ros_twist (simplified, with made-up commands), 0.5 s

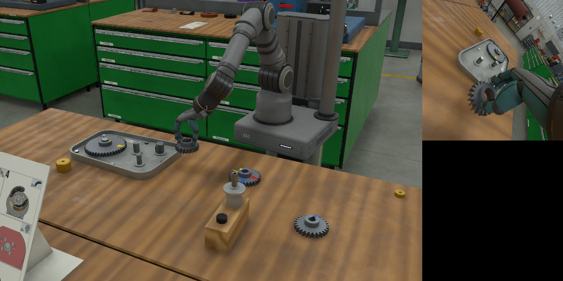R 487 -71 99, 0 0 -100, 5 -100 0, 34, tips 13 17 104, 19 63 105, 4 63 105. Base. Camera 1419 663 669, -74 -51 -43, -57 82 -1

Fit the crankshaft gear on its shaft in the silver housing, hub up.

twist: {linear: {x: -0.008, y: -0.058, z: -0.001}, angular: {x: 0.00, y: 0.00, z: 1.10}}
gripper: {position: 0.019}
thumb: {thumb_x: 0.004, thumb_y: 0.002, thumb_z: -0.001}
index: {index_x: 0.000, index_y: 0.000, index_z: 0.000}
middle: {middle_x: 0.000, middle_y: 0.000, middle_z: 0.000}
cmd_vel: {linear: {x: 0.000, y: 0.000}, angular: {z: 0.000}}
